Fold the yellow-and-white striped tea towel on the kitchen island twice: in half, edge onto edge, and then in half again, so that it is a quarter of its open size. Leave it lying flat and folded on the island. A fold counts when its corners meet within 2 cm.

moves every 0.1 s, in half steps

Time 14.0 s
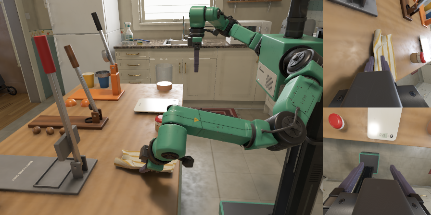C524 R538569514500600500510500599080e584527569 L481615397464573559516443580021e575576381

L500494464
L500490464498500500509
L500472474490500502500
L500456486482500503504
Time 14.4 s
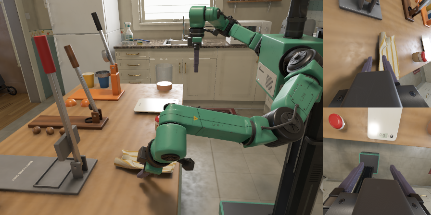C524 R537569514500600500510500599080e584527569 L480611390464575555516447583034e573573381

L503454495482500501500
L504460499484500500500
L502476502
hold
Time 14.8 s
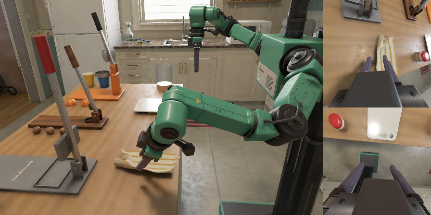C524 R538569514500600500510500599080e584527569 L480604389464580548516455588034e573571379

L502498500
hold
L501498504500496500492
L492496515505474495500
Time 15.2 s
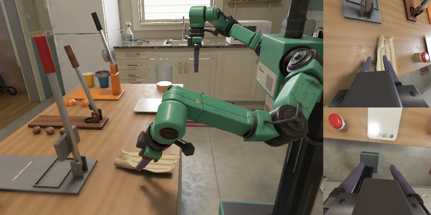C524 R537569514500600500510500599080e584527569 L480604390462580547512454588028e573571379

L482494525510452488484
L478492530512442486500
L476494530512440488492
L474496530512440488500
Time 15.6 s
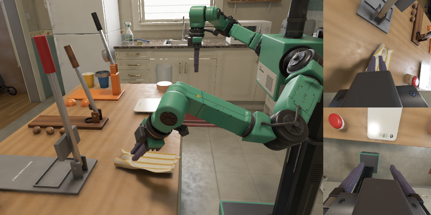C524 R538569514500600500510500599080e584527569 L474603396452580535470447579009e575575380

L474496530512438486500
L472498531512438486500
L471502533512440488497
L469504533514440488500
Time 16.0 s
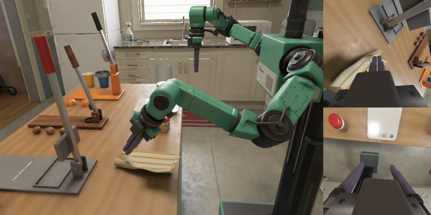C524 R538569514500600500510500599080e584527569 L467604403448583520433446551002e570578387

L469506533512440488495
L472512529510444488500e463494548
L477518524511452490500e468492543
L488526514505472495500e482498529
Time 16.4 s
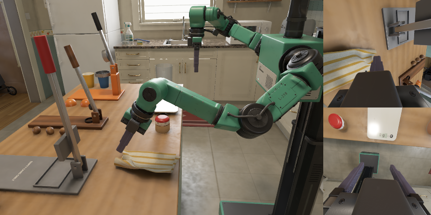C524 R537569514500600500510500599080e584527569 L461607408450587507415450518000e562577397

L497534505
L499536494500498500500
L500532484
L498520474
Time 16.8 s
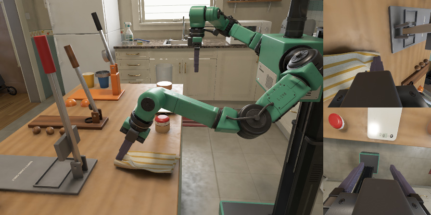C524 R538569514500600500510500599080e584527569 L460615406451587506415451516000e563578399

L495510466
L494504462
L494504460
L494504460
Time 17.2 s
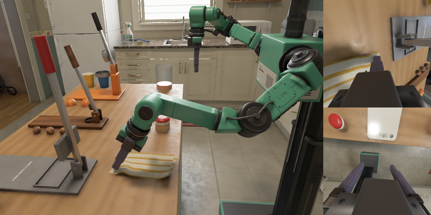C524 R537569514500600500510500599080e584527569 L458617398451587506415451516000e562576398

L496498462500500502510
L503482469
L511464480500500498529
L528452496498500490500
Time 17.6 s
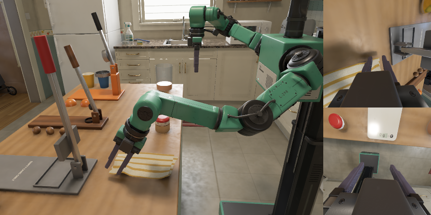C524 R537569514500600500510500599080e584527569 L459612392452587506414452516029e561574396

L547448513497500480520
L566466536496500464500
L577486553495500454518
L576504557495500452500
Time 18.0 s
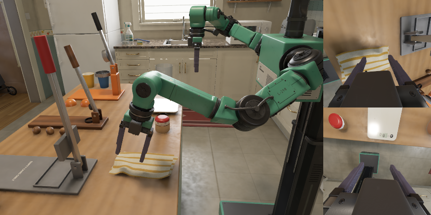C524 R538569514500600500510500599080e584527569 L473606400476597503404476517067e559571398

L569516552495500454509
L555524542496500464500
L539526530498500476500
L523516515
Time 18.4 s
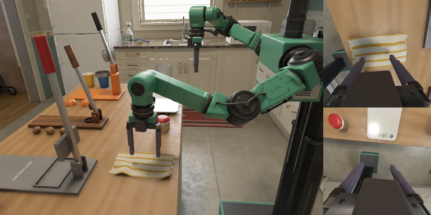C524 R537569514500600500510500599080e584527569 L483612408499600500402499517076e556570404

L509504505
hold
hold
L491504479500500498497
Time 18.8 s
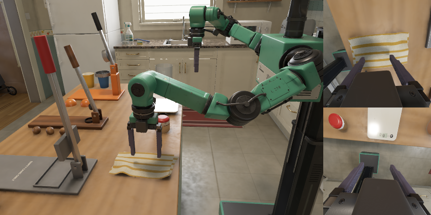C524 R538569514500600500510500599080e584527569 L483612407500600501402500517076e556570404

L479512459500498498494
L479514455
L484512460500498502500
L490504477
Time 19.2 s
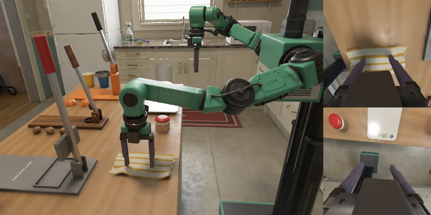C524 R537569514500600500510500599080e584527569 L478615398501600501401501516070e552562408

L499498492
hold
hold
hold
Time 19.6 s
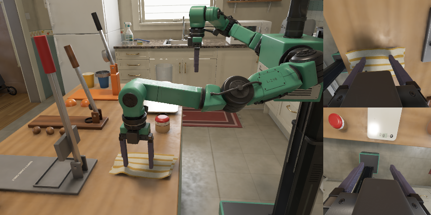C524 R538569514500600500510500599080e584527569 L478615398500600501401500516070e551560408

hold
hold
L506498501
L509498503
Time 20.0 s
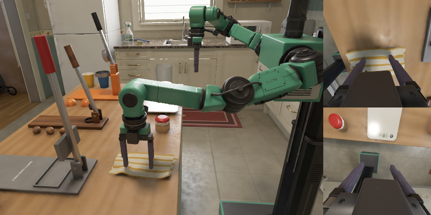C524 R537569514500600500510500599080e584527569 L478615398500600501401500516070e551561408

hold
hold
hold
hold
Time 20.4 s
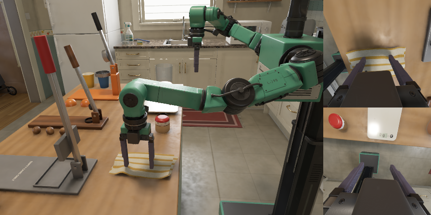C524 R538569514500600500510500599080e584527569 L478615398500600501401500516070e552562407

L504502501
L504506501
L506508501
L506508501
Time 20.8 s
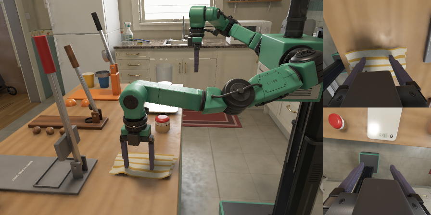C524 R537569514500600500510500599080e584527569 L478617398500600501401500516070e552562408

L504508499
L504508501
L504508501
L504508501
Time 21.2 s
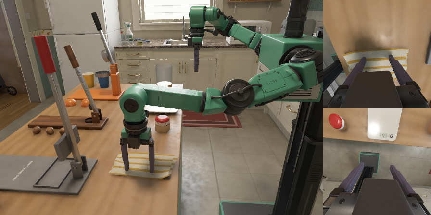C524 R538569514500600500510500599080e584527569 L478619398500600501401500516070e552562408

L504508501
L504508501
L506508501
L504498501
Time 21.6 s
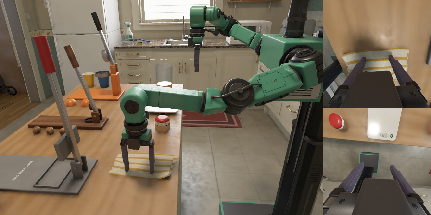C524 R538569514500600500510500599080e584527569 L478620398500600501401500516070e552562409

hold
hold
hold
hold
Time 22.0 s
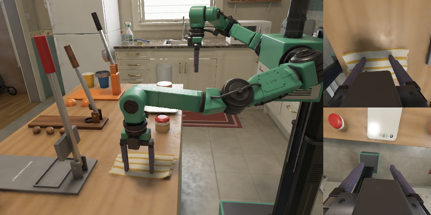C524 R538569514500600500510500599080e584527569 L478620398500600501401500516070e552562409

hold
L506508499
L506516501500500500490
L506518501500500500490
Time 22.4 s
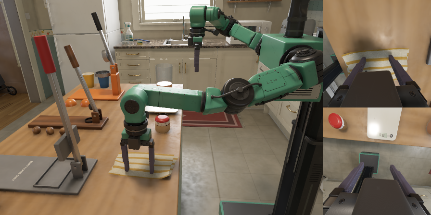C524 R538569514500600500510500599080e584527569 L478620398500600501401500516070e552562409

L506518501500500498490
hold
L502518500502500500490
L502518500502500500490
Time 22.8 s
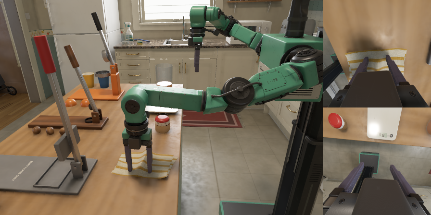C524 R538569514500600500510500599080e584527569 L478620398500600501401500516052e552562409

L502518500500500500490
L502518500500500500490
L500518498500500500490
L500518498502500500490
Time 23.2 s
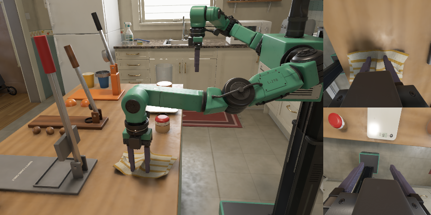C524 R538569514500600500510500599080e584527569 L479620398500600500401500516036e552562409

L500518500502500500490
L500518498500500500490
L500518498500500500490
L500518498500500500490
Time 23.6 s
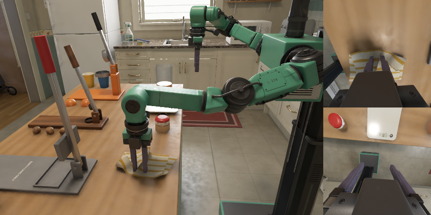C524 R538569514500600500510500599080e584527569 L479620398500600500401500515021e552562409

L500518500500500500490
L500518500502502500490
L500518500502502500493
L500518500500500500493
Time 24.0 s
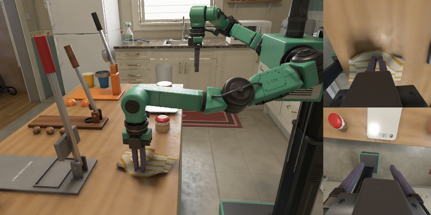C524 R538569514500600500510500599080e584527569 L478620398500600500401500516010e552562409

L502518500500500500495
L502518500502500500495
L502518500502500500495
hold
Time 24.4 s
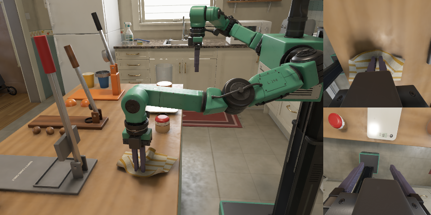C524 R538569514500600500510500599080e584527569 L478620399500600500401500516009e552563409

hold
hold
hold
L502518500502500498510
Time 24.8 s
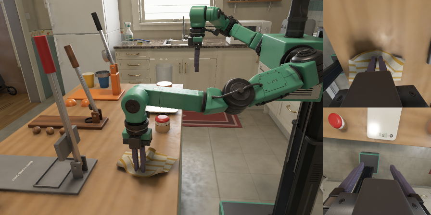C524 R538569514500600500510500599080e584527569 L478620399500600500401500516009e552563409

L502518502502500498520
L502518500500500500500
L504518497500500500515
hold
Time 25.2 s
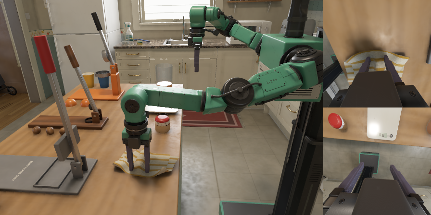C524 R538569514500600500510500599080e584527569 L478620399500600500401500516040e552562409

L506518499502498498515
hold
L506518497500500500513
hold
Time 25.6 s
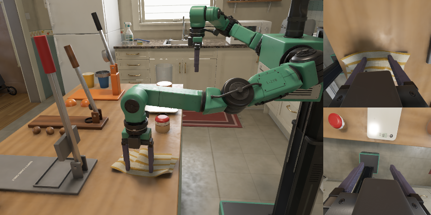C524 R538569514500600500510500599080e584527569 L478620399500600500401499516065e552562409

L506518497500500498507
hold
L505518495
hold
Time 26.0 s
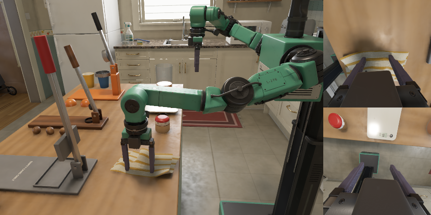C524 R538569514500600500510500599080e584527569 L478620399500600500401500516070e551562410

L506518497
hold
L505516495
L505506495
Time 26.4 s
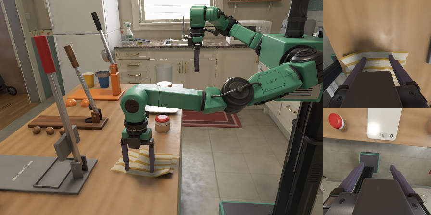C524 R538569514500600500510500599080e584527569 L478620399500600500401500516070e551562410

L505494495
L503474495
L504458497
L506468501500500502500
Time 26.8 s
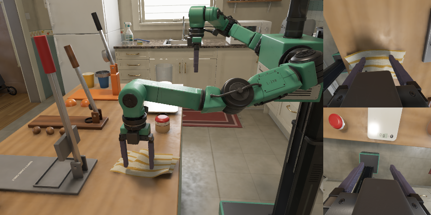C524 R537569514500600500510500599080e584527569 L478615398500600501401500516071e552561408

hold
hold
hold
hold
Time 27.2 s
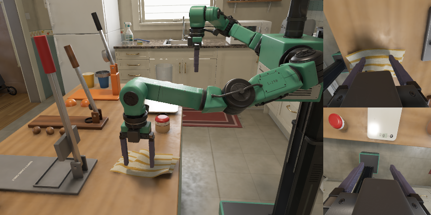C524 R537569514500600500510500599080e584527569 L478614398500600501401500516071e552562407

L504498501
L504490512500500500484
L502480528500502500500
L499478545500506500478
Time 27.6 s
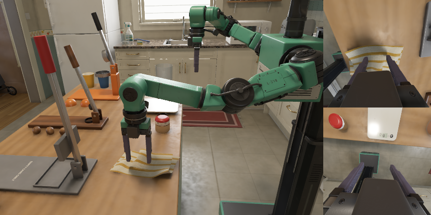C524 R538569514500600500510500599080e584527569 L478612402500600501402500517043e552562408

L500486555500508500500
L501492557500508500487
L501498557500508500500
L501506546500506500500
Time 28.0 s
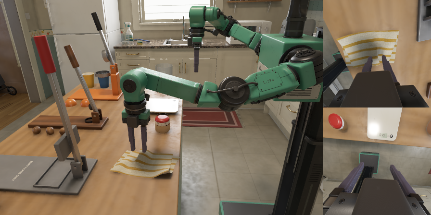C524 R537569514500600500510500599080e584527569 L477611414500600500403500523029e551562413

L503518530
L504518516
hold
hold
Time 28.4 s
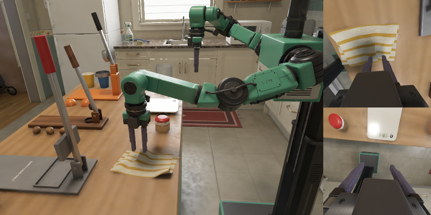C524 R537569514500600500510500599080e584527569 L477614417500600500403500524029e551563415

hold
L504500499
hold
hold
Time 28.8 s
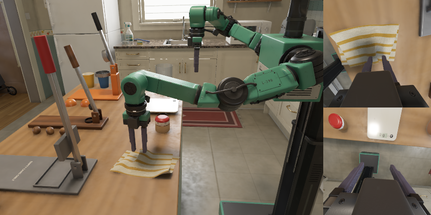C524 R538569514500600500510500599080e584527569 L477614417500600501403500524029e551563415

hold
hold
hold
L504498499
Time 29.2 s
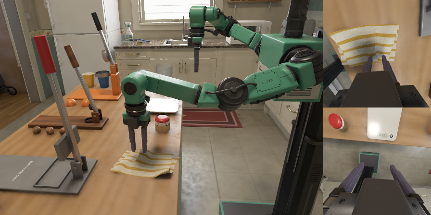C524 R538569514500600500510500599080e584527569 L477614417500600501403500524029e551563415

hold
hold
hold
L506502499
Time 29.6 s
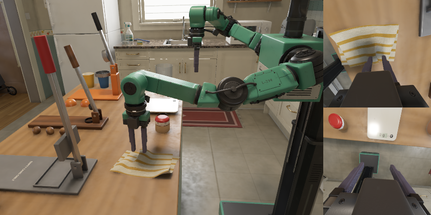C524 R538569514500600500510500599080e584527569 L477614417500600501403500524029e551563416

L506508499
L504510499
L504510499
L504508501
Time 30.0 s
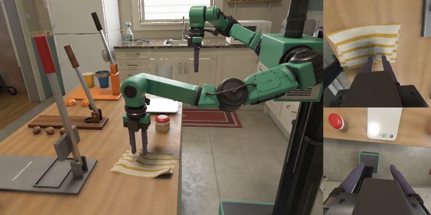C524 R537569514500600500510500599080e584527569 L477617417500600500403500524029e551564416

L504508501
L504510499
L504510499
L504510501
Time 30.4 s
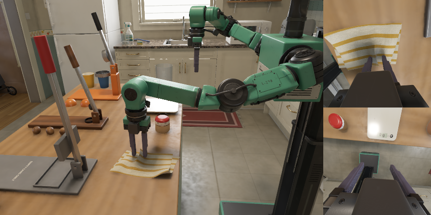C524 R538569514500600500510500599080e584527569 L477619417500600500403500524029e551564416

L504512501
L504514501
L502498500500500500497
L502496500500500500496
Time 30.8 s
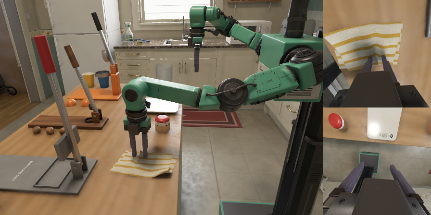C524 R538569514500600500510500599080e584527569 L477619417500600500403500524029e551564416

L502500500500500500509
L504498499
hold
hold
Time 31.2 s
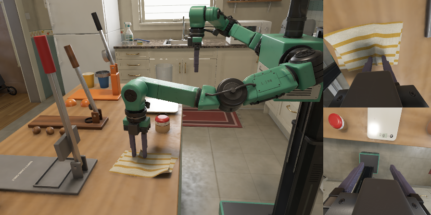C524 R538569514500600500510500599080e584527569 L477620417501600500403501524028e551564417

L504500501502500500500
L504504501502500500508
hold
L502502500500500500508
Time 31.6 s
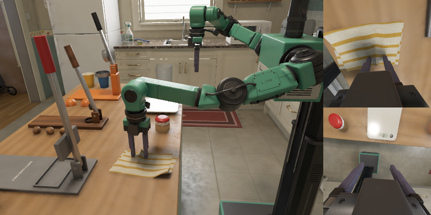C524 R538569514500600500510500599080e584527569 L477620417501600501403500524042e551564417

hold
L500502500500500500509
hold
L502502502500502500510
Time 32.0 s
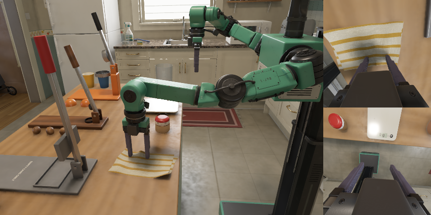C524 R538569514500600500510500599080e584527569 L476620417501600501403500524060e550562418

L502502502
L500502502500500500508
hold
L502502502500500500508
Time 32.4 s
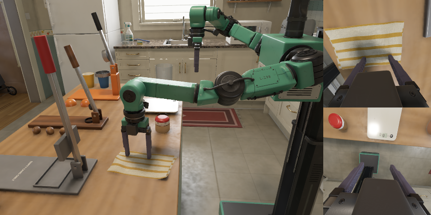C524 R538569514500600500510500599080e584527569 L475620417501600501403500524075e549560420

L502502500
L502502500
L502502502
L502502502e500484514
